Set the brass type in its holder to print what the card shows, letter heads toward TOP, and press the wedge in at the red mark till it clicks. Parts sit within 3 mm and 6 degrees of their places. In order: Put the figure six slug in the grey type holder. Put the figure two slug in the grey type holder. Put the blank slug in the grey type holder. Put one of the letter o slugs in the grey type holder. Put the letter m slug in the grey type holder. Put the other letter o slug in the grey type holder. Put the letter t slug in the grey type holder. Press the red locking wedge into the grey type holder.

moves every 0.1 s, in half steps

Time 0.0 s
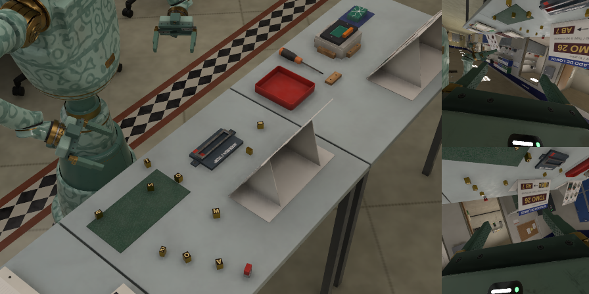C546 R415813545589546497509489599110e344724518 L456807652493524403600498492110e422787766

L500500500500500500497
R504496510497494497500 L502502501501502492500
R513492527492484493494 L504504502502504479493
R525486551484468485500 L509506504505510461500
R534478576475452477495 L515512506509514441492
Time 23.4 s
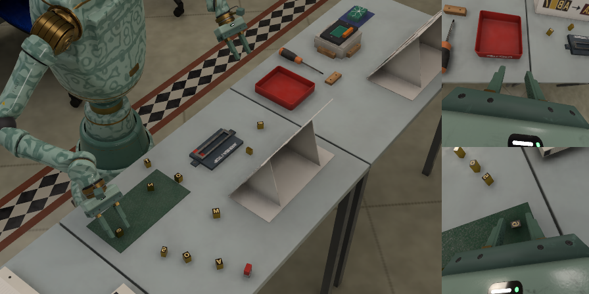C546 R420867514544575451425501434043e332815573 L515847696544571445422500437042e461796791

hold
hold
hold
R500500500500500500460
R500500500500500500460
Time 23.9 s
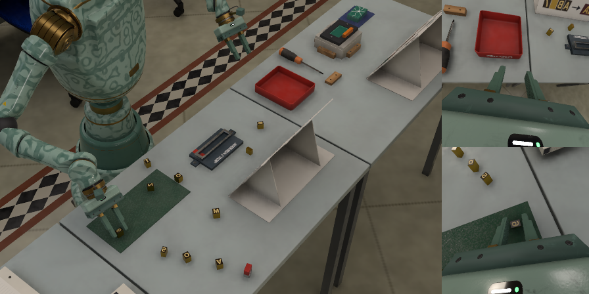C546 R420868514544575450425501434020e333815574 L515847696544571445422500437042e461796791

R500500500500500500472
hold
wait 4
R499486502
R499468502
R506438507500496500500
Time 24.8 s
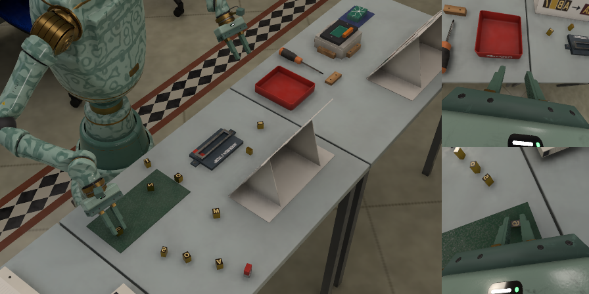C546 R420865514544575450425501434020e332814573 L515847696544571445422500437042e461796791

R514420519500490500500
R535422542499480502500
R555434566499466502500
R572460588500456500500
R582482600501450498500
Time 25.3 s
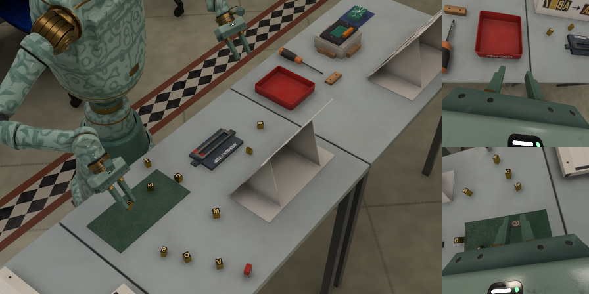C546 R431848527553575461441500419020e332805566 L515847696545571445422500437042e461796791

R586494606501446498500
R586496608500446500500
R585496610500446500500
R585498610500446500500e568522482
R583498609501444498500e574536493
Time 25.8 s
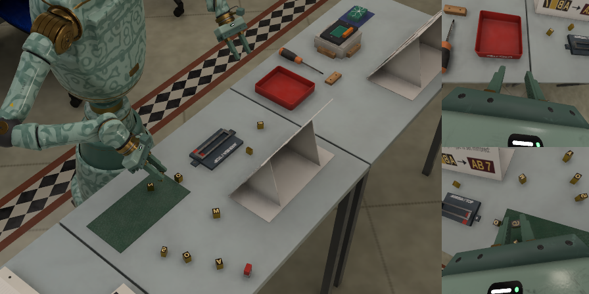C546 R453848555565575490485500401020e345806558 L515847696545571445422500437042e461796791

R583496609501444498500e582542499
R583496609501446498500
R583496609500446500500
R581496609500446500500
R579496608501446498500
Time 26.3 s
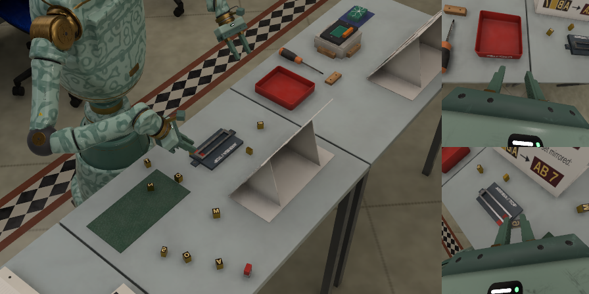C546 R474847583562575522533501405020e370816560 L515847696545571445422500437042e461796791

R579496608499446497500e615524531
R577498607498446499500e616518539
R570510598500452500500
R560522585500460500500
R545534564501472498500
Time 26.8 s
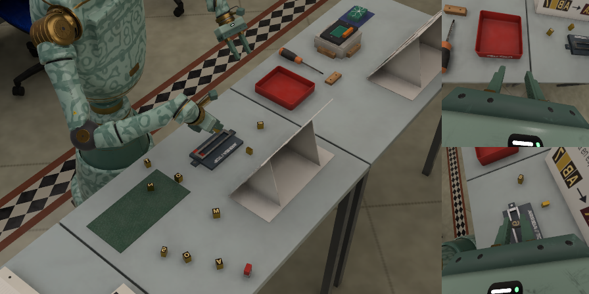C546 R493850609547575547570501429020e398820569 L515847696545571445422500437042e461796791

R532540543499484497500
R519534523498492499500
R510522513
R503510503500500500500
hold
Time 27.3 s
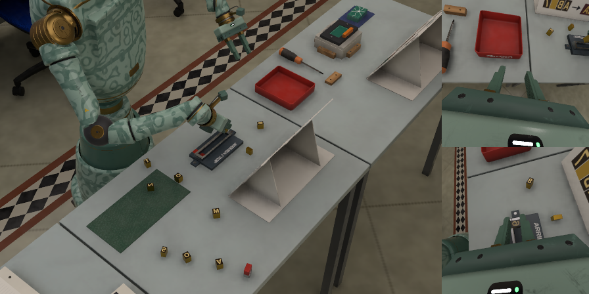C546 R498857616543575551576500435020e404822575 L515847696544571445422500437042e461796791

hold
hold
R500506504502500501500
R501514509503500503500
R501520509
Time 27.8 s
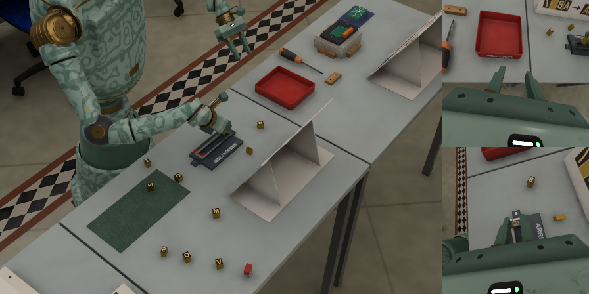C546 R498859617542575552576502435020e404822576 L515847696544571445422500437042e461796791

R501522503
R500520500
R498518499
R500516500
R501514503
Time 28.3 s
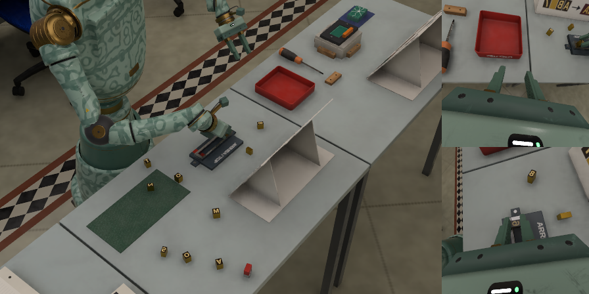C546 R498865617542575552576502435020e404824578 L515847696544571445422500437042e461796791

R503510503
R503506503
R503502503
hold
R501502503
R500500500
hold
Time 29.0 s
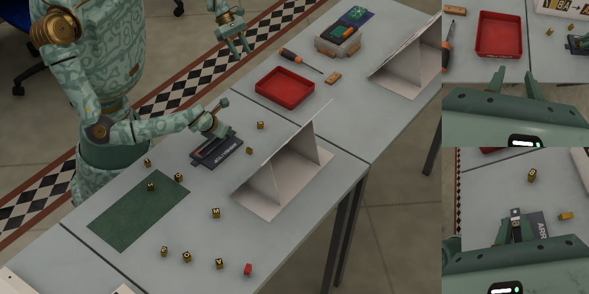C546 R499866617542575552576502435020e404824579 L515847696544571445422500437042e461796791

hold
R500500500500502500514
hold
hold
R499500502
R499492502
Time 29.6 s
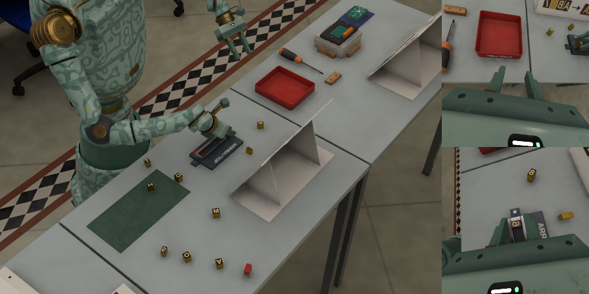C546 R499866617542575551575502434034e404824579 L515847696544571445422500437042e461796791

R500480500
R496458494498502499500
R493434486498510499500
R486432466501528498500e471492471
R474454436500552500500e443504470
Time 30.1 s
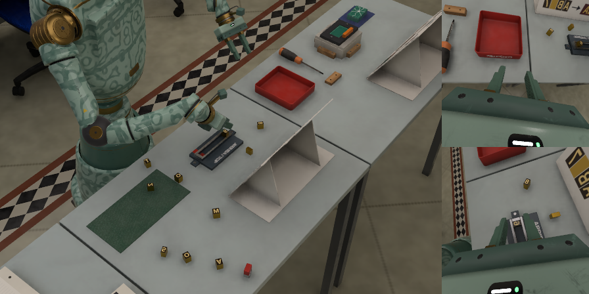C546 R498854614548575546569501427034e402822574 L515847696544571445422500437042e461796791

R464478412500570500503e424512475
R463492405500576500500
R460498406502576501500
R454502410502578501500
R448502414500578500500
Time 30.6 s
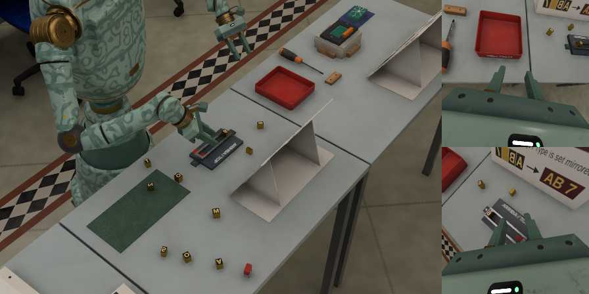C546 R487851591565575508510502400037e383825570 L515847696544571445422500437042e461796791

R444502421500578500500e457530532
R437500427499578502503e466534542
R431502435499576502500e473536551
R423502445499576502500e479538563
R415502455501578503500e485540574
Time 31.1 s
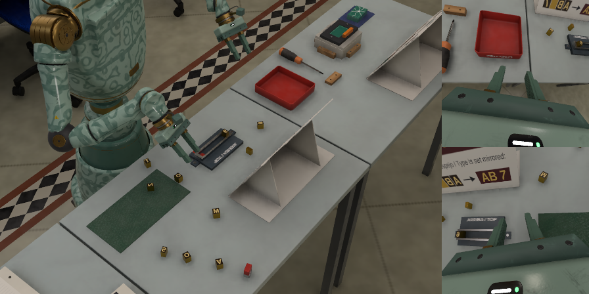C546 R470851573555576465444502417040e374833581 L515847696544571445422500437042e461796791

R410504461501578503500
R406506466501578503500
R405516468501576503503
R411534468501568503500
R428548471498554504500e483510541
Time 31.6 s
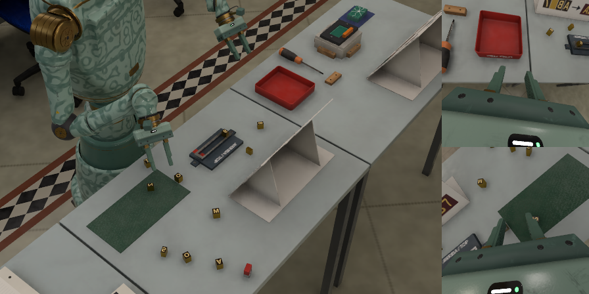C546 R447854563521577440405502469043e371842602 L515847696544571445422500437042e461796791

R447552476498536504500e479504515
R467544485501520503500e481500503
R482530491502510501500
R491516494
R496506498499502502500
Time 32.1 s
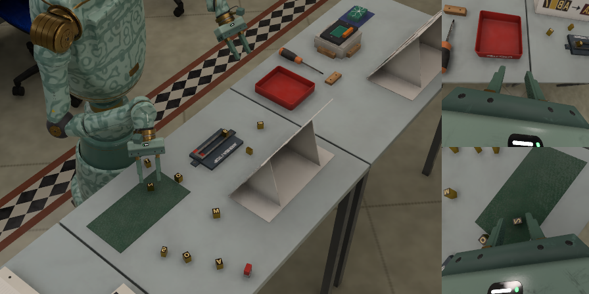C546 R439863559508577437401500487043e366842603 L515847696544571445422500437042e461796791

hold
hold
R500500500
R500502500
R499508497500502500500
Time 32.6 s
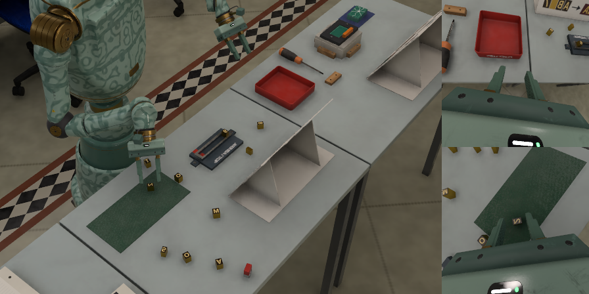C546 R439864559507577437401500488043e367842604 L515847696544571445422500437042e461796791

R499514497500506500500
R497518497499506497500
R497516497499506497500
R496512498500504500500
R498506499
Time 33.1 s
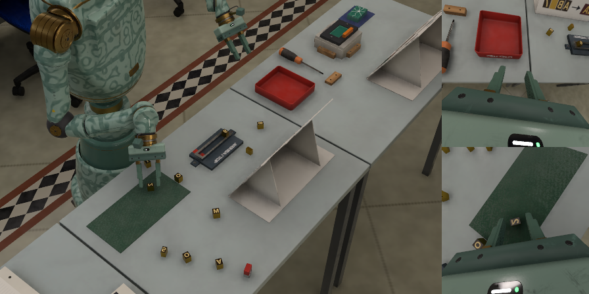C546 R438868558505577436400500493043e367842604 L515847696544571445422500437042e461796791

R500502500
hold
R500500500500502500460
R500500500500502500460
R500500500500500500475
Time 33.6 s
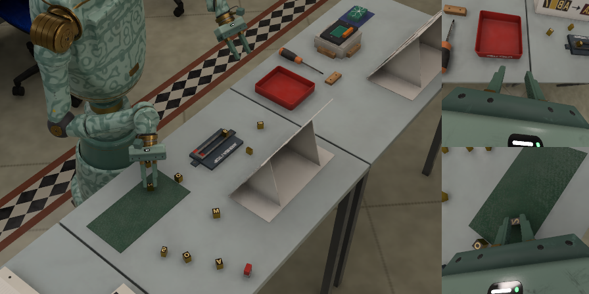C546 R438868558504577436400500493020e367842604 L515847696544571445422500437042e461796791

hold
hold
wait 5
R499488502
R500470500
R509442499500494500500e520502504
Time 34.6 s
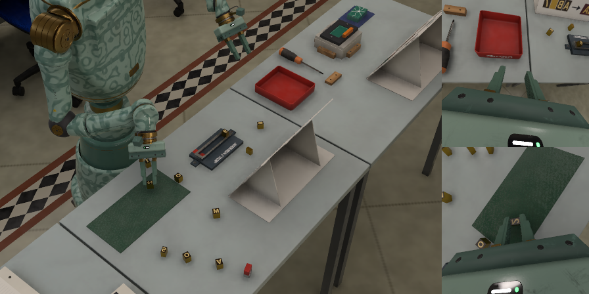C546 R438864558505577437400500493020e368842605 L515847696544571445422500437042e461796791

R522424500500484500500e530500495
R551426501498464499500e532494470
R584442502498444499500e531486439
R603466501497432501500e523474412
R608486505499426502500e513462399
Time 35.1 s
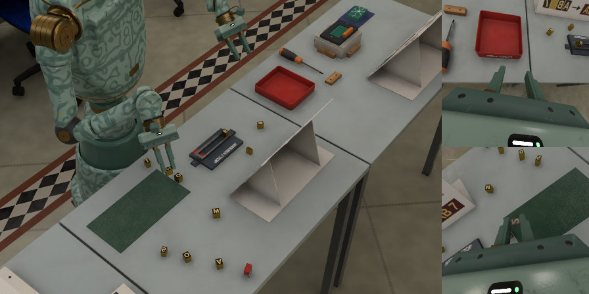C546 R457850559531577444413499452020e376840594 L515847696545571445422500437042e461796791

R608496511500422500500
R603498518501420498500
R591500531501422498500
R580500543500422500500
R567498558500422500500
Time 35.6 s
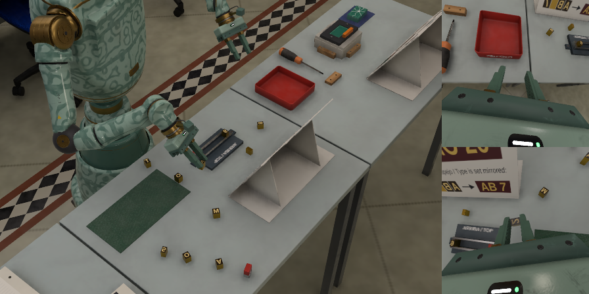C546 R482850566559577477465499406020e380828574 L515847696545571445422500437042e461796791

R556498568500422500500
R541500584500422500500
R529500594500424500500
R519500607502422501500
R512502615502422501500
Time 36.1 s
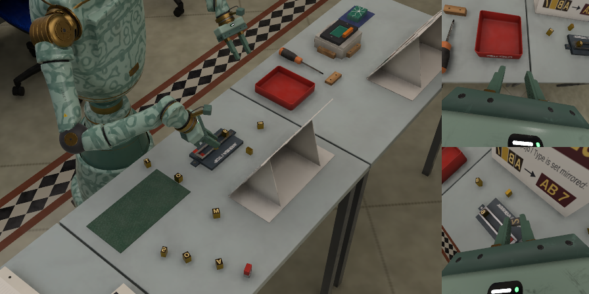C546 R491850590560577520533499406020e387822567 L515847696545571445422500437042e461796791

R510508614500424500500
R510516608500428500500e554502522
R514528583500444500500
R513538557500462500500
R511532531500480500500
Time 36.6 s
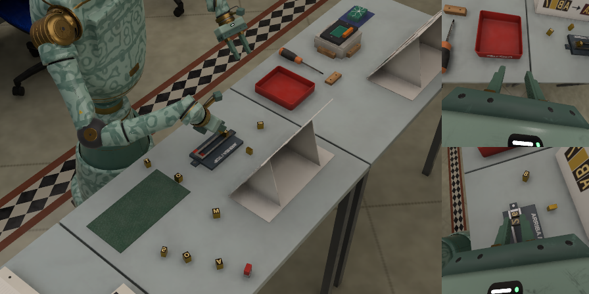C546 R494856612543577547574499433020e400822573 L515847696544571445422500437042e461796791

R505520513500492500500
R503508503
hold
hold
hold
R497514501503500503500
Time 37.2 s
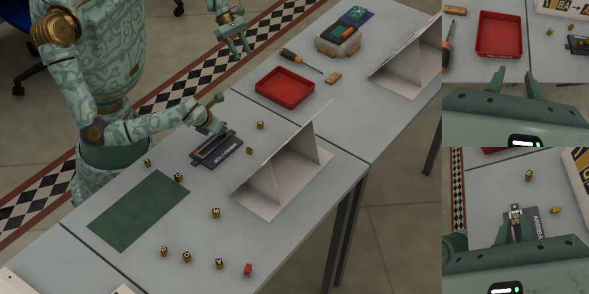C546 R495858613542577548575499434020e401823574 L515847696544571445422500437042e461796791

R499528502
R499530502
R500522500
R500516500502500501500
R500514500
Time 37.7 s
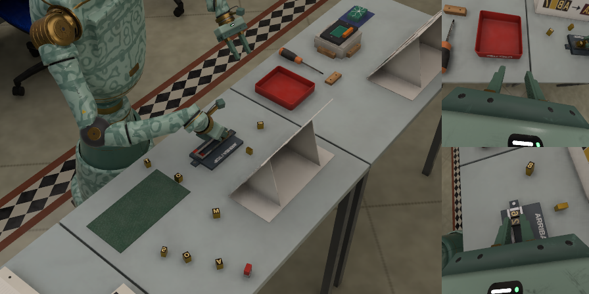C546 R495865613541577549576502435020e401824576 L515847696544571445422500437042e461796791

R503508503500500500500
R504506506
hold
hold
R499502502
hold
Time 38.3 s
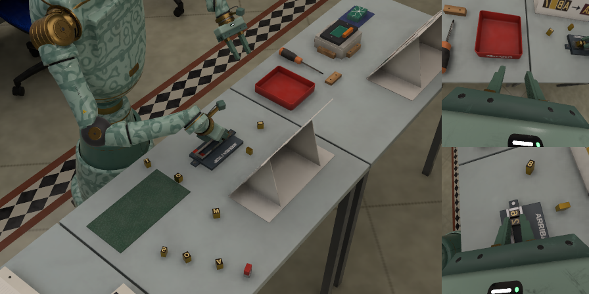C546 R495866613541577549575502434020e401825577 L515847696544571445422500437042e461796791

hold
R499502502500500500514
hold
hold
hold
R498498499
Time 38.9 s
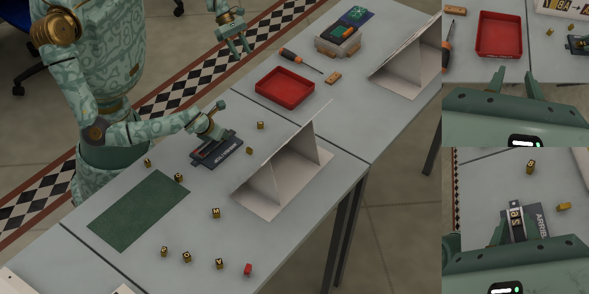C546 R495866614541577549576502434034e401825577 L515847696544571445422500437042e461796791

R498488499
R501472498
R509450495
R520436489501500498505
R548448468504502495500
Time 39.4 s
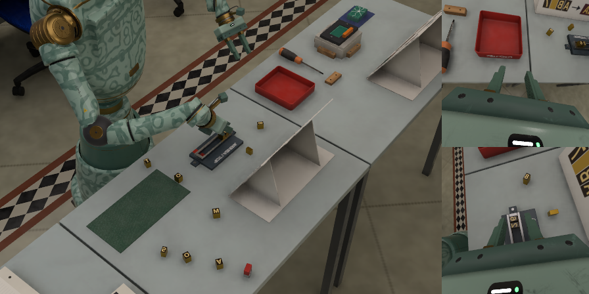C546 R498855612542576549575501434039e404821574 L515847696545571445422500437042e461796791

R574474450507502494503
R584502448507502494500
R575524455505502493500
R553536465
R533540477
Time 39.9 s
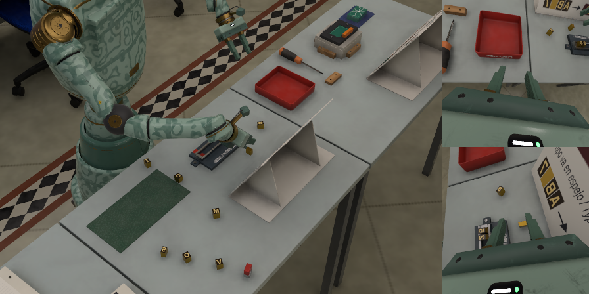C546 R516860600545572553575501433042e419815580 L515847696545571445422500437042e461796791

R516532487499502497500
R507522494
hold
hold
hold
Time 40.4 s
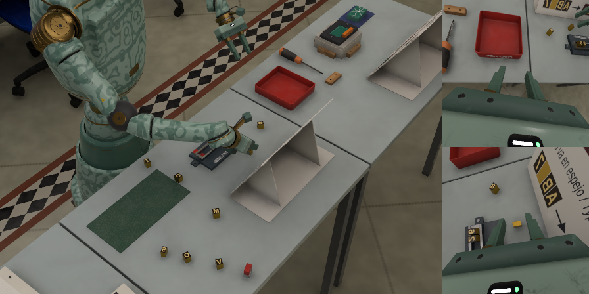C546 R518863599547572552574500433042e422814582 L515847696544571445422500437042e461796791

R500508500500502500500
R502516501500504500500
R502522501500504500500
R502522501498504499500
R502520501498504499500
